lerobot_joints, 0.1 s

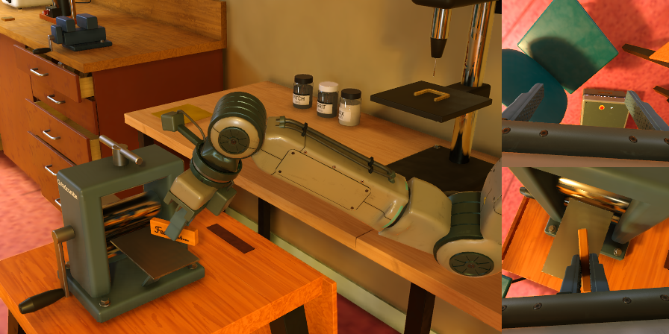R joints 15 27 105 17 -91 22, 609 -423 1003, 47 -15 -87, -31 -95 0, 10. L joints 47 0 67 0 -114 0, 724 239 1031, 0 0 -100, 0 -100 0, 110. Torso joints 878. Camera 389 322 1453, 13 -90 -41, -99 -15 0
{"right_j1.pos": 15.1, "right_j2.pos": 26.8, "right_j3.pos": 105.1, "right_j4.pos": 17.3, "right_j5.pos": -91.0, "right_j6.pos": 22.3, "right_grip.pos": 10, "left_j1.pos": 47.1, "left_j2.pos": 0.0, "left_j3.pos": 67.0, "left_j4.pos": -0.1, "left_j5.pos": -114.0, "left_j6.pos": 0.0, "left_grip.pos": 100, "t1.pos": 877.7}

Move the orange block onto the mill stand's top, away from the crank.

{"right_j1.pos": 15.1, "right_j2.pos": 26.8, "right_j3.pos": 105.1, "right_j4.pos": 17.3, "right_j5.pos": -91.1, "right_j6.pos": 22.3, "right_grip.pos": 0, "left_j1.pos": 47.1, "left_j2.pos": 0.0, "left_j3.pos": 66.9, "left_j4.pos": -0.1, "left_j5.pos": -114.0, "left_j6.pos": 0.0, "left_grip.pos": 100, "t1.pos": 877.7}
